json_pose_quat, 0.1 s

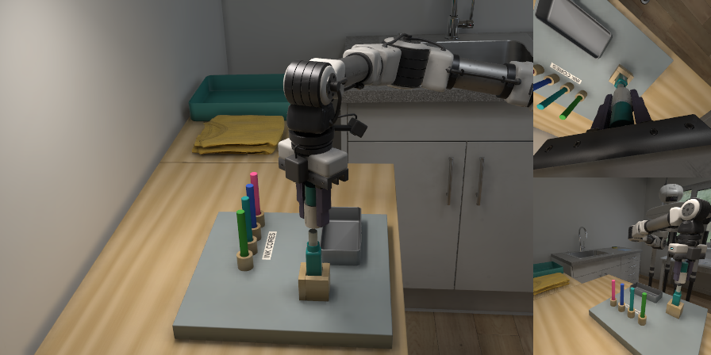R 628 454 191, 0 0 -100, -91 41 0, 30. Base. Camera 282 1298 727, 40 -79 -45, -90 -42 -6
{"arm": {"position": [0.628, 0.454, 0.191], "rotation": [0.001, -0.544, 0.839, 0.000], "gripper": 0.030}, "base": [0.000, 0.000, 0.000]}

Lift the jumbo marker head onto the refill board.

{"arm": {"position": [0.604, 0.447, 0.195], "rotation": [-0.003, -0.457, 0.890, -0.002], "gripper": 0.001}}
